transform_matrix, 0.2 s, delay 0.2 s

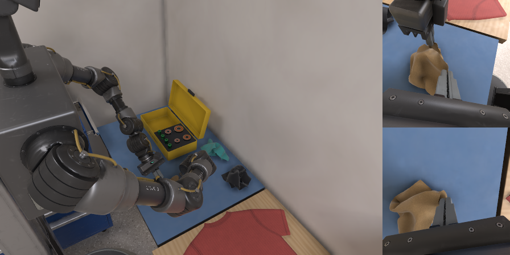R 503 -41 35, 6 6 -100, 12 -99 -5, 2. L 411 53 78, 23 -59 -78, -97 -19 -14, 2. Base. Camera 88 -672 1072, 41 64 -65, 85 -52 3
right matrix: 0.991 0.125 0.056 0.503 0.121 -0.991 0.060 -0.041 0.063 -0.053 -0.997 0.035; gripper: 0.002
left matrix: 0.068 -0.971 0.230 0.411 -0.785 -0.194 -0.588 0.053 0.616 -0.140 -0.775 0.078; gripper: 0.002
base: 0.000 0.000 0.000

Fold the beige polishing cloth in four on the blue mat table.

right matrix: 0.926 0.359 0.118 0.492 0.335 -0.924 0.184 -0.055 0.175 -0.131 -0.976 0.077; gripper: 0.000
left matrix: 0.002 -0.966 0.258 0.414 -0.776 -0.165 -0.609 0.068 0.631 -0.199 -0.750 0.102; gripper: 0.000
